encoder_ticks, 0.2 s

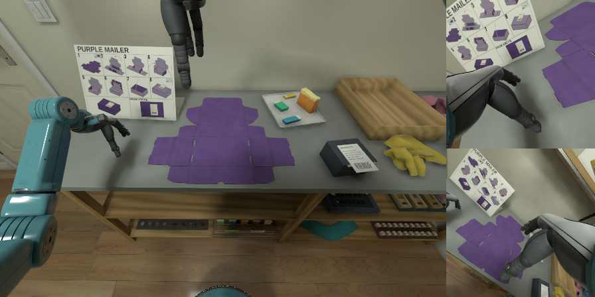R joints 128 3 -84 87 -97 95 -97, 470 56 1209, 0 0 -100, 100 0 0, 96, tips 15 -12 123, 21 106 124, 4 106 125. L joints 41 27 -1 83 32 -86 14, 588 356 882, -10 -24 -97, -97 -18 14, 96, tips 15 12 123, 21 -106 124, 4 -106 125. Torso joints 294. Base. Head 0 49. Camera 152 0 1346, 66 0 -75, 0 -100 0
3508,2087,1094,3036,947,3134,942,96,15,-12,123,21,106,124,4,106,125,2517,2352,2031,2989,2407,1073,2209,96,15,12,123,21,-106,124,4,-106,125,294,0,0,2048,2048,2601

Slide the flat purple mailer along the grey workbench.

3507,2087,1094,3037,947,3134,942,96,15,-12,123,21,106,124,4,106,125,2585,2265,1924,2923,2303,1113,2194,96,15,12,123,21,-106,124,4,-106,125,294,0,0,2048,2048,2601
